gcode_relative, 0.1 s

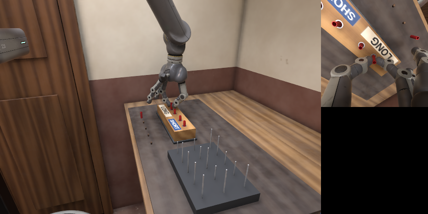R 642 134 89, -6 6 -100, -69 72 9, 4, tips 0 -16 175, 30 95 176, 0 12 178, -30 95 176. Camera 399 -584 397, 24 89 -40, 96 -27 -3

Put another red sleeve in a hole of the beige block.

G91 G1 X0.1 Y0.1 Z-2.9 A0.0 B0.0 C0.0 S0.0
